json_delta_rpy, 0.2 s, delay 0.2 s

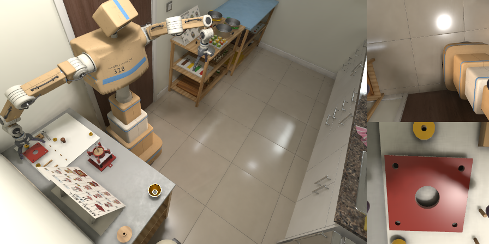R -69 -691 63, 0 0 -100, -8 100 0, 126, tips 0 -74 146, 0 74 146. L 385 414 402, 0 0 -100, 0 -100 0, 126, tips 0 75 146, 0 -74 147. Base. Camera 991 -656 1305, -32 52 -79, 77 63 10

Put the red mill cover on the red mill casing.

{"right": {"position": {"x": 0.0, "y": 0.1, "z": -15.9}, "grip": 0.95, "index": {"index_x": 0.0, "index_y": -0.3, "index_z": 0.2}}}
